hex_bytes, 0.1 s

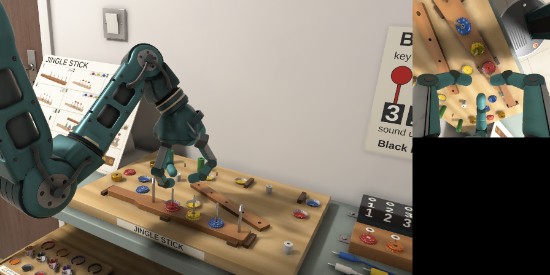R -40 324 653, 0 100 0, -100 0 2, 37, tips 0 -27 136, 23 13 136, -23 13 136. Base. Camera 414, 2 33 95, 100 -5 0

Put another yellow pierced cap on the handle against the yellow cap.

6FF7B28167F880E8DFBF4800800800800800800800800800800800800
